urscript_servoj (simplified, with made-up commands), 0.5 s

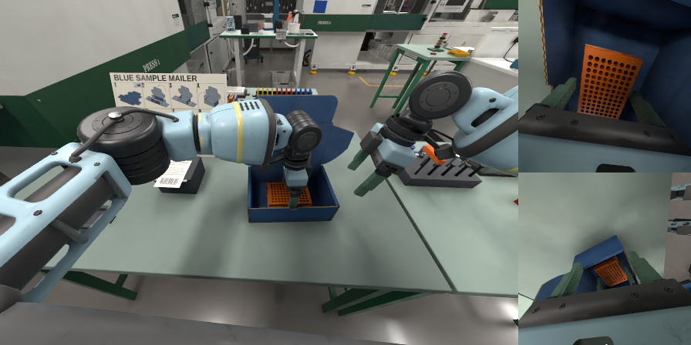R joints 114 49 -76 102 101 -91 -28, 504 -211 144, -3 25 -97, -99 13 7, 84. L joints 119 1 -98 73 94 -83 -11, 518 -54 48, -1 0 -100, 99 12 -1, 98. Torso joints 405. Base. Head 5 46. Camera 194 7 461, 69 6 -72, 9 -100 0
right: servoj([1.9923, 0.8521, -1.3339, 1.7752, 1.7600, -1.5957, -0.4862])
right: rq_move(60)
left: servoj([2.0686, 0.0157, -1.7124, 1.2798, 1.6491, -1.4426, -0.1974])
left: rq_move(28)
set_torso([0.405])
set_base([0.000, 0.000, 0.0000])
set_head([0.0858, 0.8028])

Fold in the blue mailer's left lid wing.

right: servoj([1.9931, 0.8515, -1.3334, 1.7745, 1.7603, -1.5965, -0.4861])
left: servoj([2.1929, 0.0186, -1.6328, 1.2699, 1.7432, -1.5580, -0.2080])
set_base([0.000, 0.000, 0.0001])
